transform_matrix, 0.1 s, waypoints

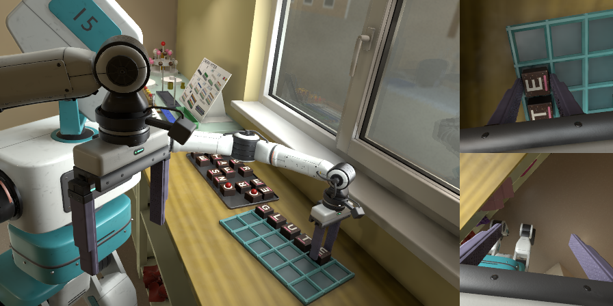R 401 -183 369, 0 0 -100, 0 -100 0, 128. L 600 409 36, 0 0 -100, -42 -91 0, 51. Base. Camera 717 -503 726, -41 81 -42, 87 49 10
right matrix: 1.000 -0.001 0.000 0.401 -0.001 -1.000 0.001 -0.183 0.000 -0.001 -1.000 0.369; gripper: 0.128
left matrix: 0.908 -0.418 0.000 0.600 -0.418 -0.908 0.000 0.409 0.001 0.000 -1.000 0.036; gripper: 0.051
base: 0.000 0.000 0.000

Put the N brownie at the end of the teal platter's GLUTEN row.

left matrix: 0.908 -0.420 0.001 0.599 -0.420 -0.908 0.007 0.410 -0.002 -0.006 -1.000 0.050
